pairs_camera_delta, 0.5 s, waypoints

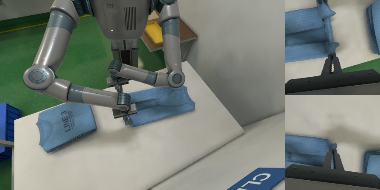R -104 157 839, -5 49 87, -96 21 -17, 8. L -163 -20 934, -5 49 87, -96 21 -17, 8. Base. Camera 921, 5 -49 -87

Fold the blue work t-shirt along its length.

R: position x=+65 y=-44 z=-45 rotation rx=+0.1 ry=+0.0 rz=+0.0 grip=-1 | L: position x=+65 y=-45 z=-45 rotation rx=+0.5 ry=+0.2 rz=-0.1 grip=-2 | base forward=+0 left=+0 turn_left=+0.0
